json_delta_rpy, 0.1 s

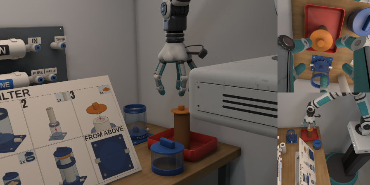R 548 -164 206, 2 0 -100, 67 75 1, 84, tips 0 -50 146, 47 -15 146, 30 41 146, -29 40 146, -47 -16 146. Camera -153 575 403, 75 -63 -20, -65 -76 -4

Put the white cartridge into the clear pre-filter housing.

{"arm": {"position": {"x": 18.1, "y": 12.8, "z": 2.7}, "rotation": {"roll": 0.2, "pitch": -0.5, "yaw": 1.9}}}
